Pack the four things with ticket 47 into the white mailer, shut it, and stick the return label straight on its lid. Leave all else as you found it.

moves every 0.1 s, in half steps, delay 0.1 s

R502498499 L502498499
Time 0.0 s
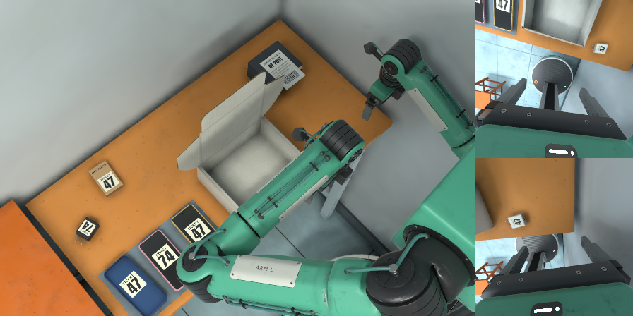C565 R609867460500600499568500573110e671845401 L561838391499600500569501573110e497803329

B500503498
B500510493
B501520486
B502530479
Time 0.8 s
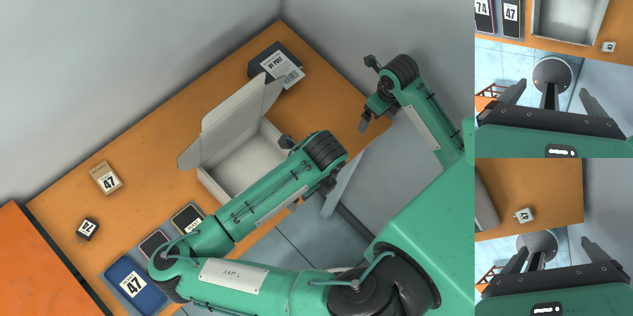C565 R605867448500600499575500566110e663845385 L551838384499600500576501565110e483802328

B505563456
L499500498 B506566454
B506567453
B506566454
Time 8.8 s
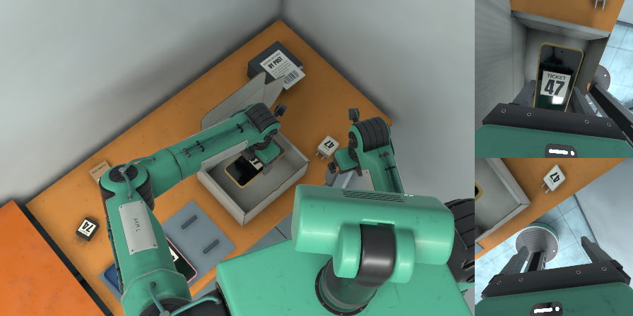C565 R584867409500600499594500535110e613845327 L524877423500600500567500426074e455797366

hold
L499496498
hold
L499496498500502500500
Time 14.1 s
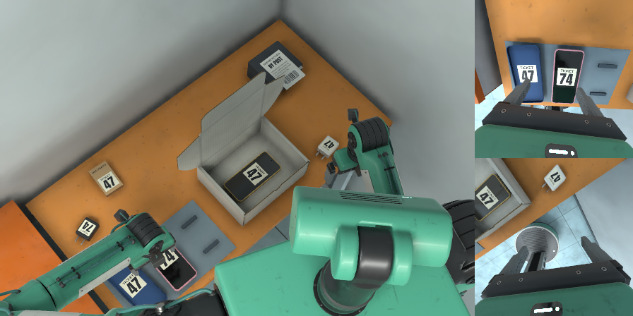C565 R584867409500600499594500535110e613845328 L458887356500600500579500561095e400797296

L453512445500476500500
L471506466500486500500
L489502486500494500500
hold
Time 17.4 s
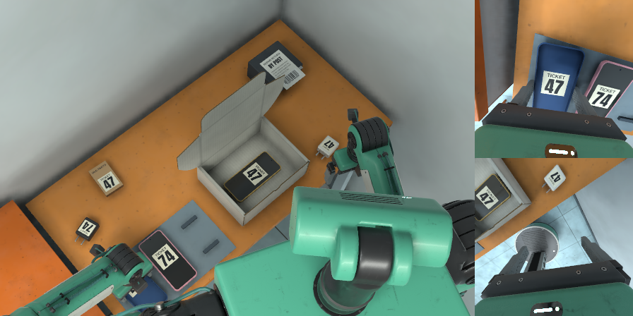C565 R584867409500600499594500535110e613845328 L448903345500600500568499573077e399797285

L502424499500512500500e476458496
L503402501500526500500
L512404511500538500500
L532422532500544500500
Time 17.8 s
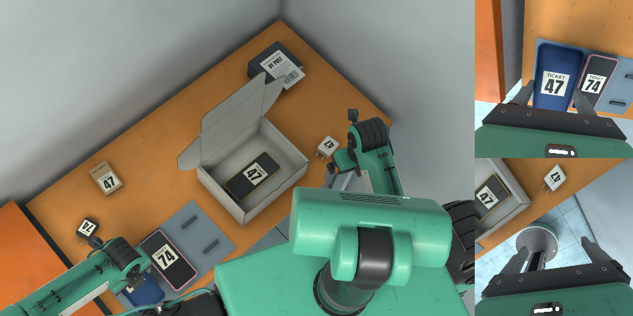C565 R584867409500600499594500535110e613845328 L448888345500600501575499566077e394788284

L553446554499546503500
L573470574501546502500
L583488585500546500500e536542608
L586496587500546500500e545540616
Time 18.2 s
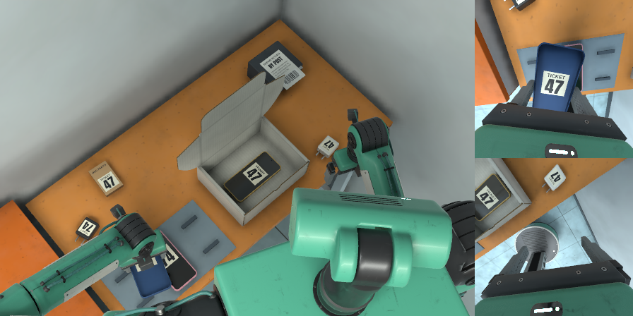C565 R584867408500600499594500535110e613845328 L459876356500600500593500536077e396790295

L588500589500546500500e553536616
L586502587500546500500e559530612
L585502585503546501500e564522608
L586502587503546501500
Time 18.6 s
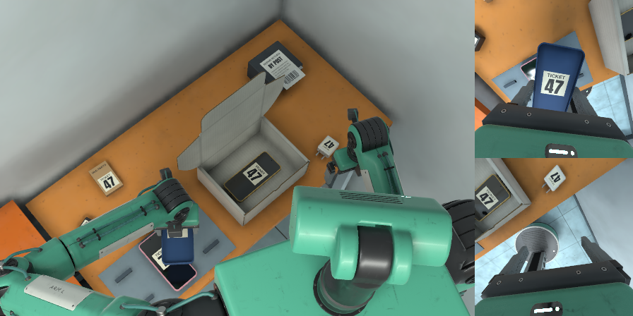C565 R584867409500600499594500535110e613845328 L478876376500600499600500502077e407798320

L586502587500546500500
L585500585500546500500
L584500587502544499500
L584502587502544499500e588492586
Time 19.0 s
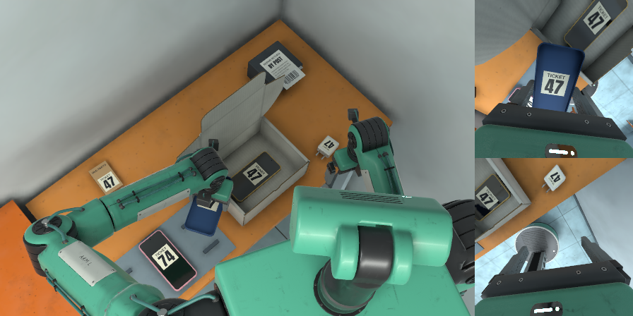C565 R584867409500600499594500535110e613845328 L497877395500600499594500467077e424801342

L584502587503544501500
L584500587503544501500
L575500576502538499500
L557500559502528499500
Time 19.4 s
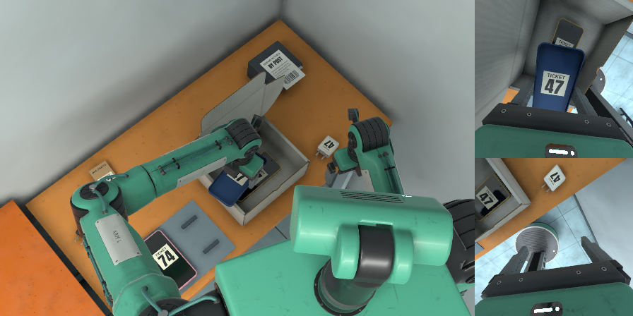C565 R584867409500600499594500535110e613845327 L515877415500600499578500437077e445799359

L534500535502518499500
L513498513
L501498502500502500500
hold
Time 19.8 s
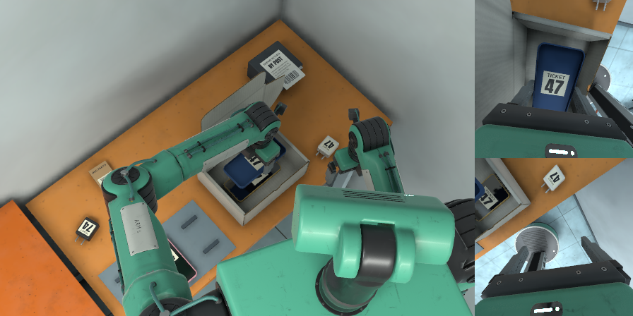C565 R585867409500600499594500535110e613845327 L524878424500600500568500426077e456798365

L501498497
hold
hold
hold
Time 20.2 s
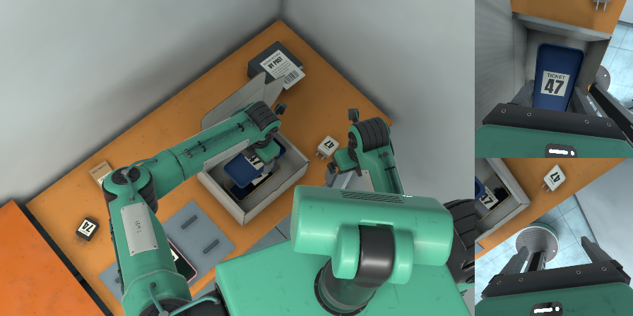C565 R584867409500600499594500535110e613845327 L524878424500600499567500426077e457798365

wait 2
L498498497
L497498495
hold
L498498497
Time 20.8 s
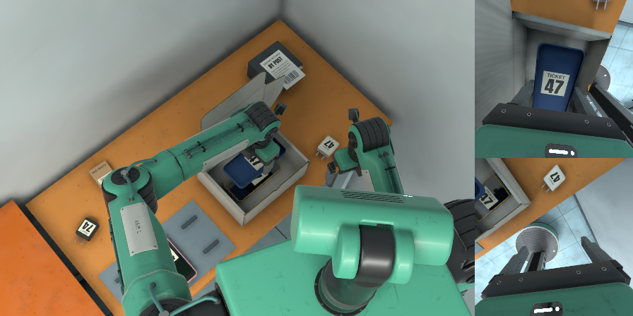C565 R584867409500600499594500535110e613845327 L524878424500600499567500426077e457798365

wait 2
L498520497
L498544497
L500564496503502501500e523522492
L500570496e528524492
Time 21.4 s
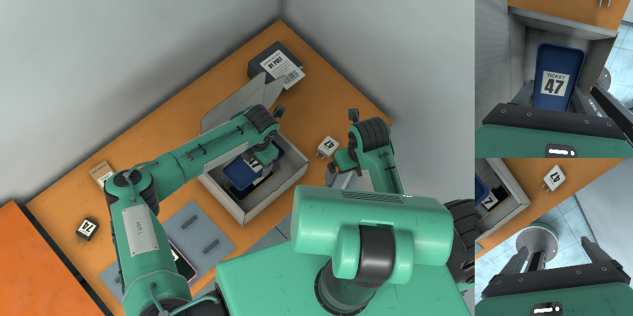C565 R584867409500600499594500535110e613845327 L524883424500600499568499426077e458800364

L500570496e533528488
L500562496e533526488
L500546496e526518493
L498530497
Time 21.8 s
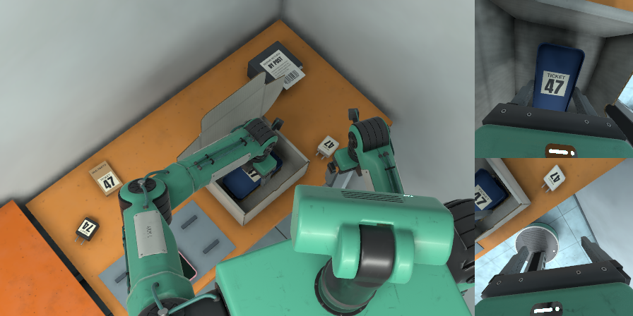C565 R584867409500600499594500535110e613845327 L524898423500600500567500426077e465806362

L499514498
hold
hold
L498498497502500499514
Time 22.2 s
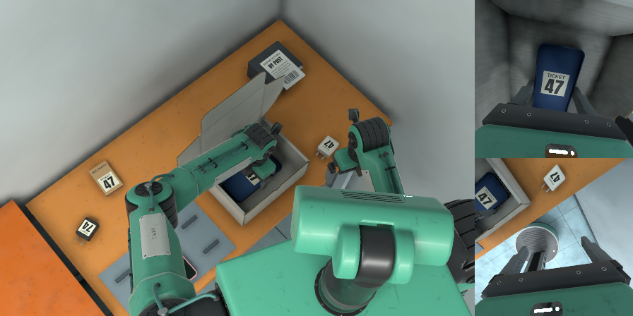C565 R584867409500600499594500535110e613845327 L524902423500600500567500426077e467807361

hold
hold
hold
L501494497
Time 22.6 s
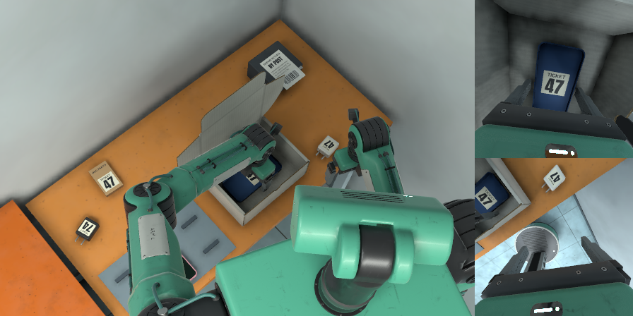C565 R584867409500600499594500535110e613845327 L524902423500600501567500426091e466808361

L499470498500498500500
L499440498500496500500
L499412498500488500500
L495398496500478500500e456462514
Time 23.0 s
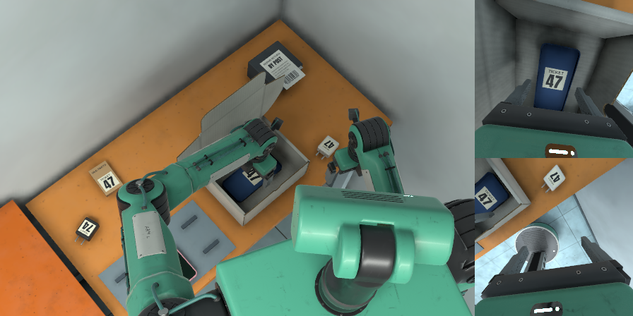C565 R584867409500600499594500535110e613845327 L524894423500600501569501427091e463805362

L484402486500472500500e448464507
L469416470498470501500e438474492
L443444448497468499500e420488471
L423470431499466498500e407498450
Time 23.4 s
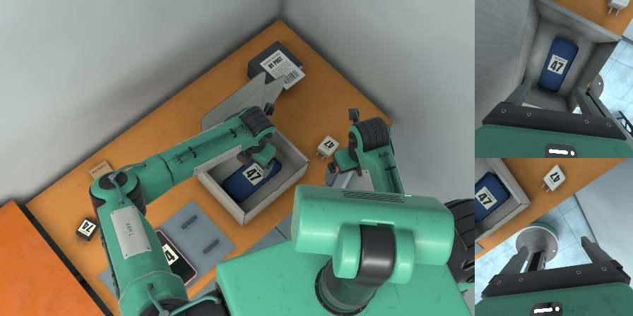C565 R584867409500600499594500535110e613845327 L519874419499600501582501443091e451798363

L411492419499468498500e404504435
L408504419499470498500e410506427
L409510421497470499500e416504423
L411510419498470501500e421500420
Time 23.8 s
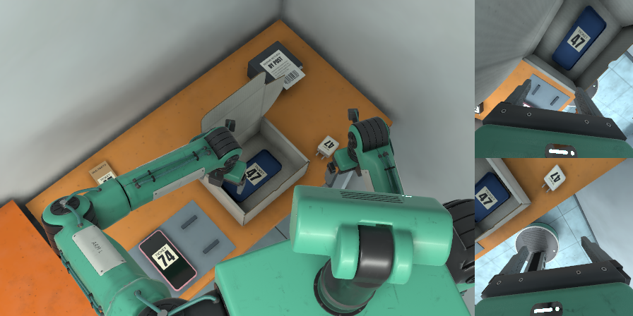C565 R584867409500600499594500535110e613845327 L500873403500600501594500465091e430799349

L410510422500470500500e425494415
L407510429500468500500
L399508450498466501500
L393508478497464499500
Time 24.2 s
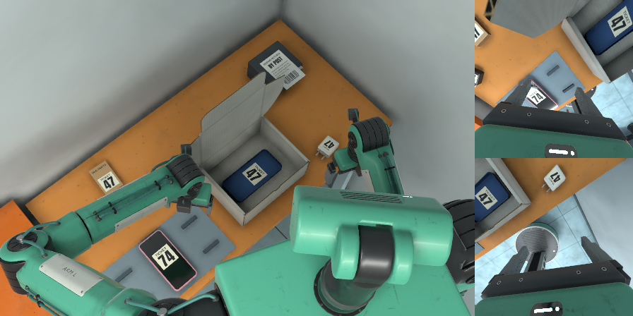C565 R584867409500600499594500535110e613845327 L479875387500600501599500488091e413797330

L395504517500464500500
L402504551500466500500
L411502573500468500500e499486517
L417500582500470500500e508488531
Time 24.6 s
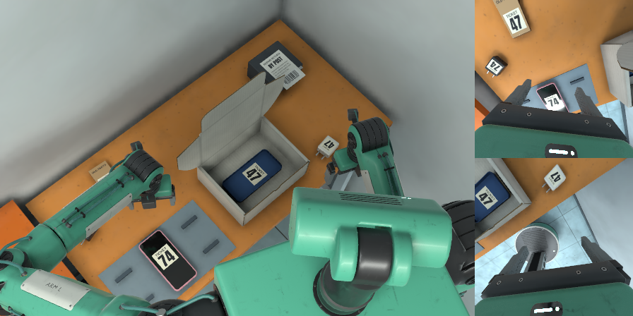C565 R584867409500600499594500535110e613845328 L456876393501600500599499515091e405794320

L417498582501470502500e513492535
L413498575501470502500
L409500565501472502500
L410508555500472500500
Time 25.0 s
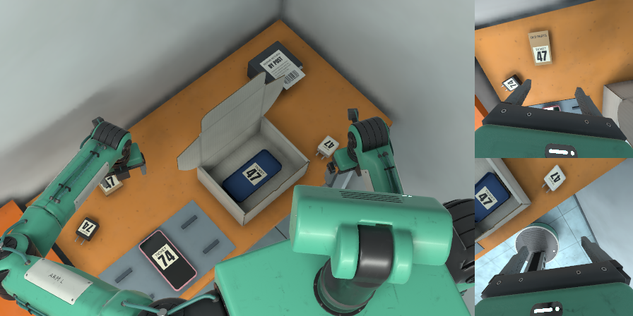C565 R584867409500600499594500535110e613845327 L437876411501600500593499537091e407792327

L427536542500470500500
L451558527501470502500
L477564512501476502500
L492556503501484502500
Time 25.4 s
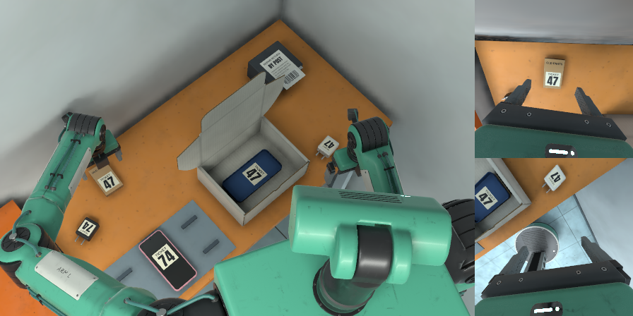C565 R584867409500600499594500535110e613845327 L423885420501600500582499557091e412795333

L501534497501492502500
L502514496
hold
hold
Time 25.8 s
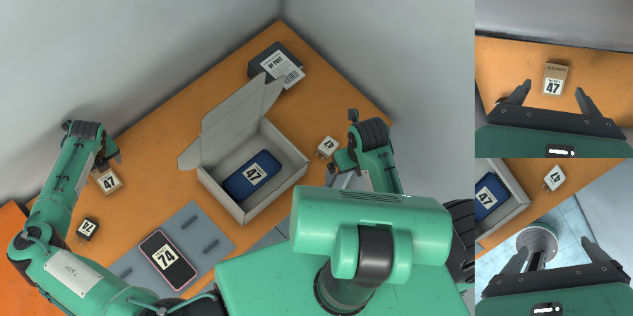C565 R584867409500600499594500535110e613845327 L422892420501600500579499561091e416799334

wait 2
L503498498
L504496500
L504496500
hold
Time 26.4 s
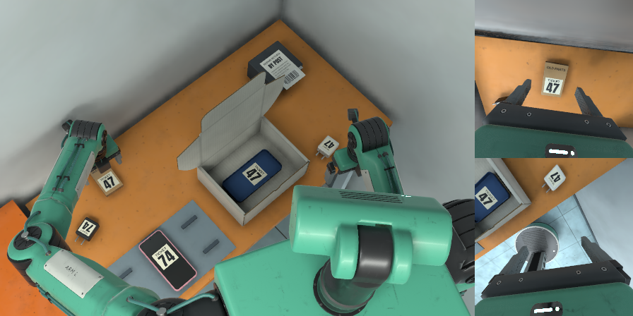C565 R584867409500600499594500535110e613845327 L423892420500600500579499561091e416799334

hold
L503522498500498500486e514506515
L503546498
L505554497
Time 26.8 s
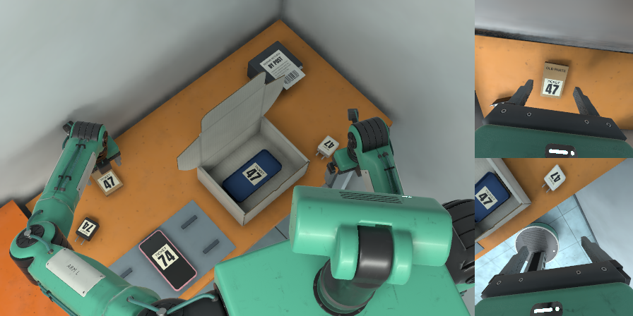C565 R584867409500600499594500535110e613845327 L423896420501600500579499562077e417799335

L502548496499500503500
L502528496
L503508498
hold
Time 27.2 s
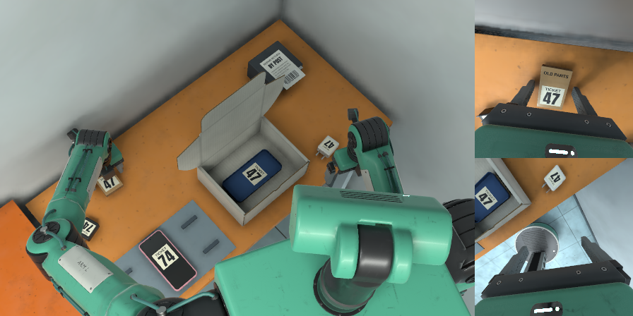C565 R584867409500600499594500535110e613845327 L423904420500600500579500562077e423804338

L501498497
hold
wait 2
R502498499500500500460 L502498499500498500475
R502498499500500500460
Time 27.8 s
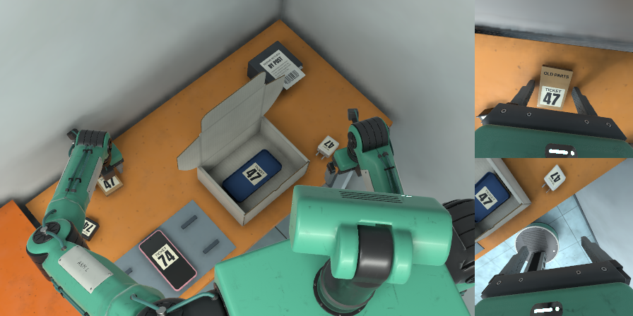C565 R584867409500600499594500535110e613845327 L423905420500600500579500562077e424804338

R501500497500500500470
L502496499500500500497
hold
R502498499
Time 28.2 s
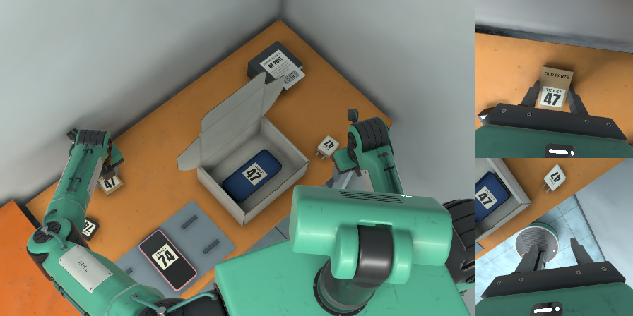C565 R584867409500600499594500535068e613845327 L423905420500600500578501562054e424804338

R500488512500508500500e525496532 L501484497
R495468534501520502500e584482584 L501458497
R494458554501532502500e601468618 L501430497
R494462568500544500500e565466620 L504406500
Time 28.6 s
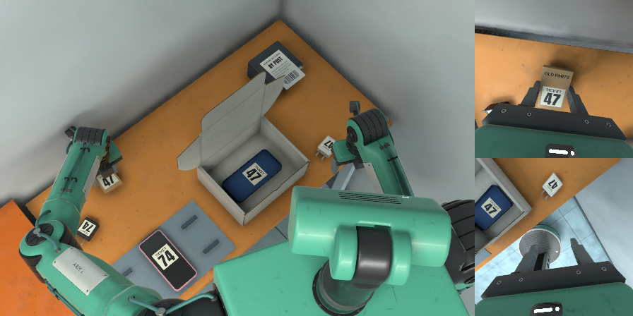C565 R583863414500600500597500525068e622843335 L423899419500600500578500562054e421802337

R490476573500552500500e524470601 L509394499
R487500572501554502500e486484568 L523392495500498500500
R487530565501554502500e457500537 L547402489
R489562557501554502500 L577420484499498498500
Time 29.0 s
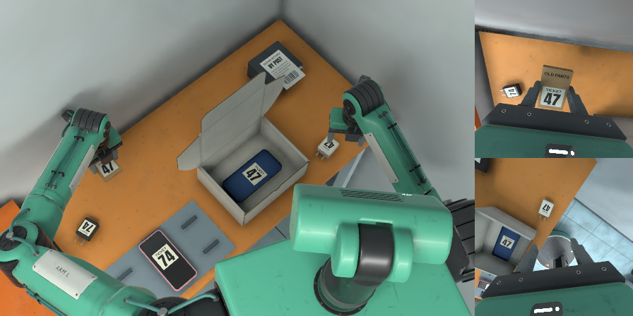C565 R581860428500600500600499492068e629838356 L426879420499600500578501563054e411793332

R491584553501552502500 L598440475
R493600552501552502500 L607458463499498498500e498498501
R492596548503548501500 L604472448e497500495
R494578535502538499500 L596482434
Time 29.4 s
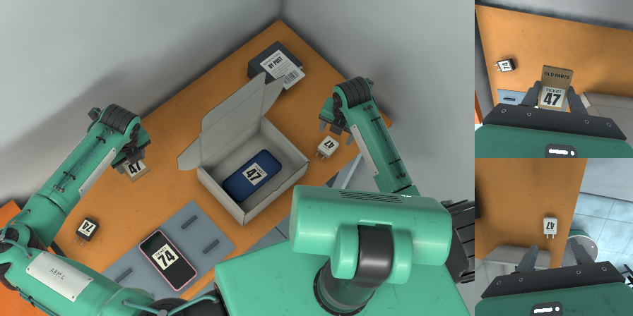C565 R579880442499600499586500449068e617840358 L448865413500600500577500564054e408790331

R495550522502524499500 L592490425499498498500
R498524508503512501500 L589496417
R501506502 L593502426
L600508445500498500500e527530513
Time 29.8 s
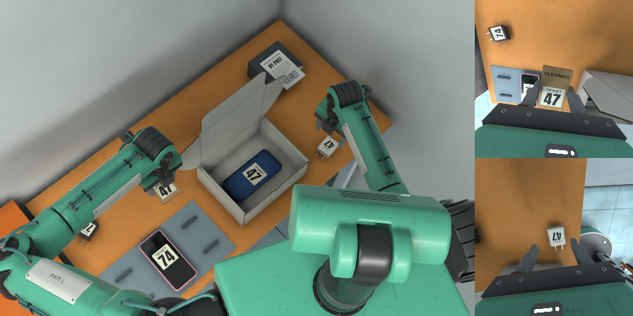C565 R578890447500600500577500436068e611840360 L467863397500600500576500565054e408793327

R500500500500500500500 L606516480e545532538
L603522517499498498500e564536559
L600526545499498498500e577536569
L594528561e587530573
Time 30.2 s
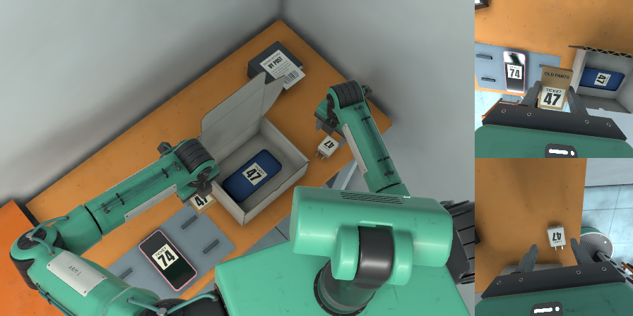C565 R578890447500600500577500436068e610840360 L489867395500600500575500566054e417800334

L589528569500498500500e592522570
L585528569e594516566
L576524563502498499500e587510554
L559516548
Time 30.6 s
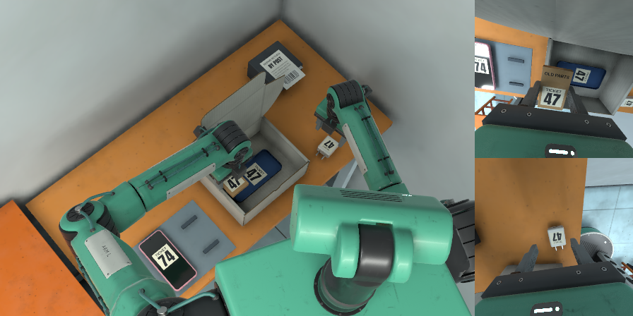C565 R578890447500600500577500436068e610840360 L509874410500600499574501567054e437806349

L537510531
L514504515
L502500503
hold
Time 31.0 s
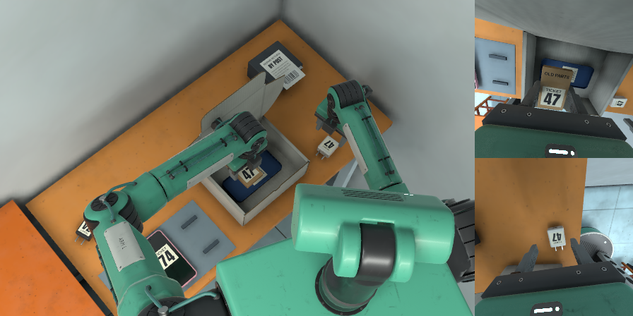C565 R578890447500600500577500436068e610840360 L516877416500600499574500567054e448807354

hold
R501498497
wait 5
R500496496 L498498497
hold
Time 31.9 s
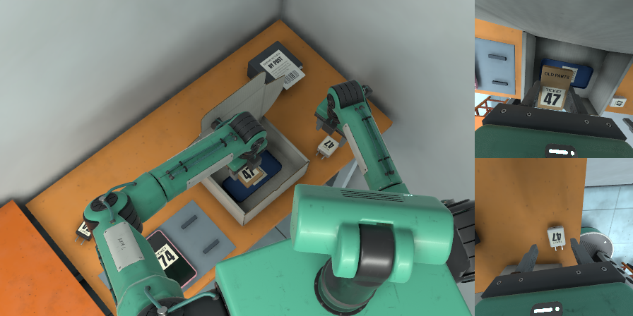C565 R578890447500600500577500436068e611840360 L516877416500600500574500567054e448807354

R498496497 L498498497
hold
hold
R501518494 L498530497
R504538491 L498562497
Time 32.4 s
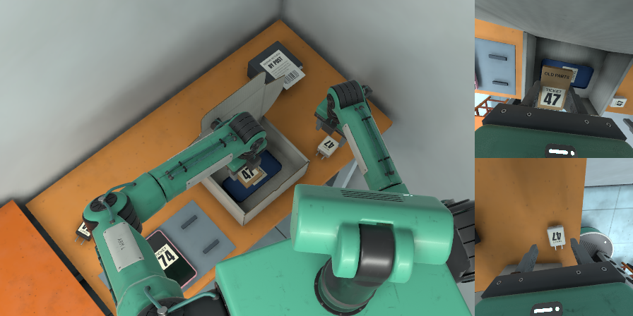C565 R578889446500600500577500436068e610840360 L516877416500600500574500567054e448807354

R504548488 L498582494501500502500
R504548491502502499500 L498582494e529524493
R501542494 L498568494e524518497
R501532497500500500500 L499544498
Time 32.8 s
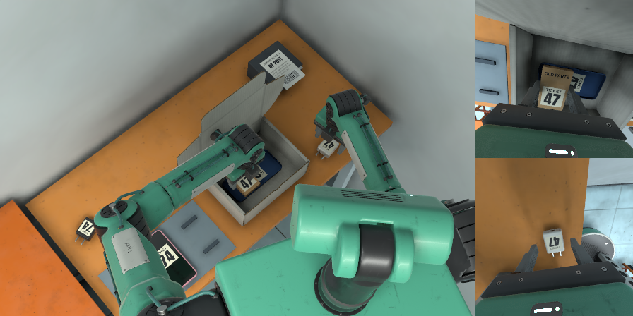C565 R579899445500600500576500435068e610841357 L516893416500600500574501567054e453812352

R501518497 L498522497
hold
R499498498
R499498498
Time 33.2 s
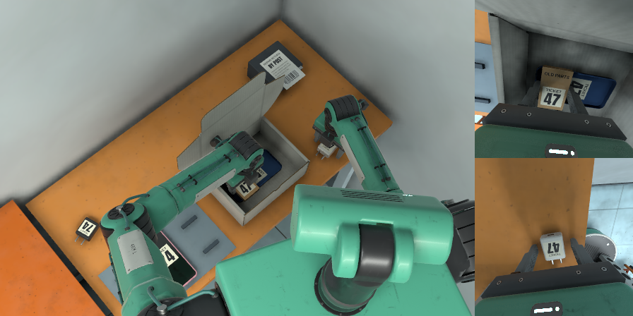C565 R579904445500600500576500435068e610841357 L515899416500600500574500567054e455814351

hold
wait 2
R501496497500500500470 L499498498500500500515
hold
R499498498
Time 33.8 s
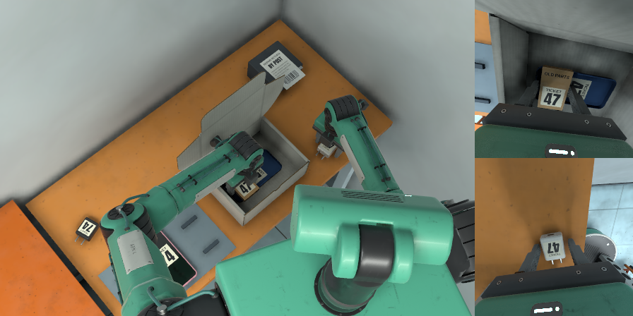C565 R579904445500600500576500435047e610841357 L515899416500600500574500567069e455814351

hold
R499484498500498500500 L499482498503502501500
R499458498500496500495 L499454498503506501500
R499432498502486499500 L497426499507516503500
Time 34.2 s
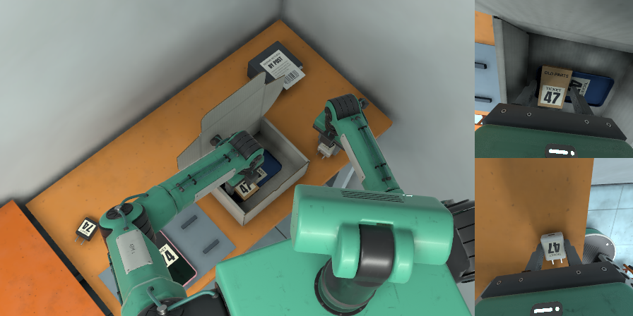C565 R579902445500600500577500436041e610841358 L515897416499600501575500566069e454814351

R499414498502470499500 L497410499512530507500e461460518
R493410497500458500500 L494402499515540509500e455450519
R488418496497452499500 L488402496520546509500e448450512
R476434492499450498500 L479406492521548508500e438450504
